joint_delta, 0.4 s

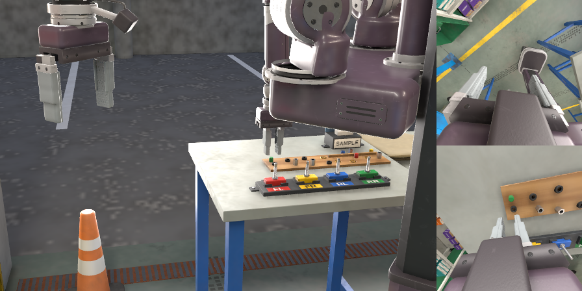R joints 23 62 23 99 -5 -4 27, 354 -312 61, 0 1 -100, -71 -71 -1, 24. L joints 43 16 18 107 0 39 -43, 323 432 357, 0 0 -100, 0 -100 0, 94. Torso joints 941. Base. Camera -262 970 562, 50 -80 -33, -85 -53 1

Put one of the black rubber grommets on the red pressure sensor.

R518524499469532506453500 L499500500500499500501500 B500500500
